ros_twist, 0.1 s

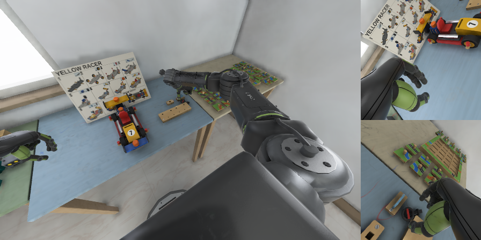R 604 -385 64, 5 -3 -100, 19 -98 4, 31, tips 15 14 125, 15 77 125, 6 44 75, -10 40 67, -21 39 59. L 483 266 181, 0 1 -100, -83 56 0, 16, tips 15 -32 124, 24 -62 125, 6 -62 125, -10 -40 66, -22 -39 60. Base. Camera 87 -39 589, 53 -33 -78, -53 -85 0

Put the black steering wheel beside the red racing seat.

right_twist: {linear: {x: 0.000, y: 0.003, z: -0.005}, angular: {x: 0.00, y: 0.00, z: 0.00}}
right_gripper: {position: 0.026}
right_thumb: {thumb_x: 0.000, thumb_y: 0.000, thumb_z: 0.000}
right_index: {index_x: 0.000, index_y: 0.000, index_z: 0.000}
right_middle: {middle_x: 0.000, middle_y: 0.000, middle_z: 0.000}
right_ring: {ring_x: 0.000, ring_y: 0.000, ring_z: 0.000}
right_little: {little_x: 0.000, little_y: 0.000, little_z: 0.000}
left_twist: {linear: {x: 0.000, y: 0.000, z: 0.000}, angular: {x: 0.00, y: 0.00, z: 0.00}}
left_gripper: {position: 0.016}
left_thumb: {thumb_x: 0.000, thumb_y: 0.000, thumb_z: 0.000}
left_index: {index_x: 0.000, index_y: 0.000, index_z: 0.000}
left_middle: {middle_x: 0.000, middle_y: 0.000, middle_z: 0.000}
left_ring: {ring_x: 0.000, ring_y: 0.000, ring_z: 0.000}
left_little: {little_x: 0.000, little_y: 0.000, little_z: 0.000}
cmd_vel: {linear: {x: 0.000, y: 0.000}, angular: {z: 0.00}}
